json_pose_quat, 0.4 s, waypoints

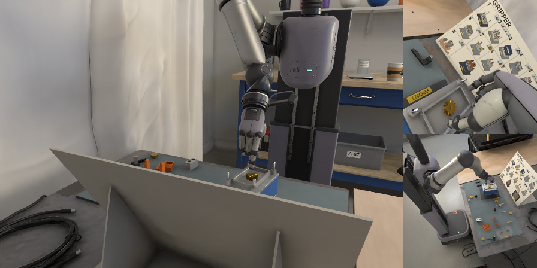R 502 -31 890, 0 0 -100, 99 14 0, 37, tips 13 6 105, 13 74 105, 5 37 63, -8 34 55. Base. Camera 1101 138 1146, -85 -43 -31, -45 89 0
{"arm": {"position": [0.502, -0.031, 0.890], "rotation": [0.002, 0.657, 0.754, 0.000], "gripper": 0.037, "thumb": [0.013, 0.006, 0.105], "index": [0.013, 0.074, 0.105], "middle": [0.005, 0.037, 0.063], "ring": [-0.008, 0.034, 0.055]}, "base": [0.000, 0.000, 0.000]}

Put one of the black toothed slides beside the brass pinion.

{"arm": {"position": [0.540, 0.024, 0.877], "rotation": [0.002, 0.671, 0.741, 0.001], "gripper": 0.015, "thumb": [0.013, 0.021, 0.104], "index": [0.013, 0.057, 0.105], "middle": [0.006, 0.036, 0.063]}}
